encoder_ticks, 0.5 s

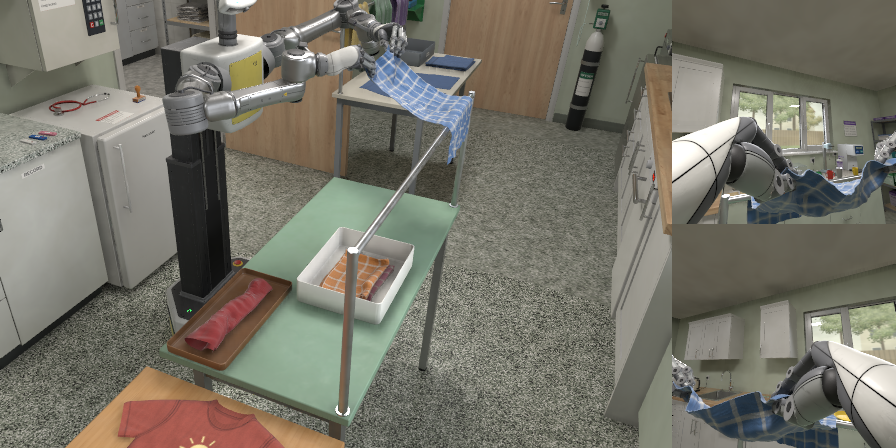R joints 70 81 -57 130 16 -27 119, 617 -118 1369, 40 76 -51, 77 1 63, 0, tips 18 44 134, 24 55 136, 6 51 135, -12 52 131. L joints 91 85 -83 126 -6 -21 147, 619 110 1369, 40 -76 -51, -77 2 -64, 0, tips 17 -43 135, 26 -53 135, 9 -52 136, -11 -51 132. Torso joints 765. Base. Camera 1172 -1732 1847, -31 80 -51, 92 39 4
2845,2973,1405,3526,2236,1740,3407,0,18,44,134,24,55,136,6,51,135,-12,52,131,3079,3014,1103,3478,1974,1809,3717,0,17,-43,135,26,-53,135,9,-52,136,-11,-51,132,765,0,0,2048

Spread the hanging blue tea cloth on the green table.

2845,2973,1404,3527,2236,1738,3407,0,21,71,121,21,37,128,5,43,131,-12,52,131,3079,3015,1103,3479,1974,1809,3718,0,21,-74,121,20,-36,128,6,-43,131,-11,-52,132,765,-105,-10,2048
